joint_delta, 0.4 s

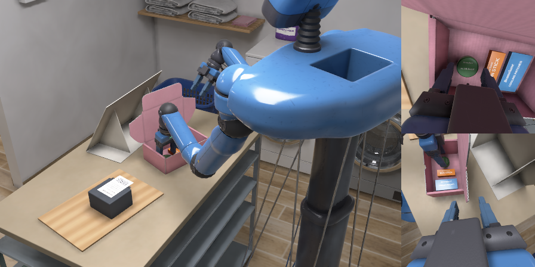R joints 7 53 62 38 -107 -89, 718 -158 230, 12 58 -81, 98 6 18, 47. L joints -13 30 78 -1 -98 14, 631 93 46, 17 -2 -99, 2 -100 3, 62. Torso joints 717. Base. Camera -755 1046 1169, 66 -54 -52, -64 -77 -1

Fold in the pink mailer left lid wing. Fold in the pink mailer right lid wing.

R504491515500498507500 L519475689511432435497 B500500500
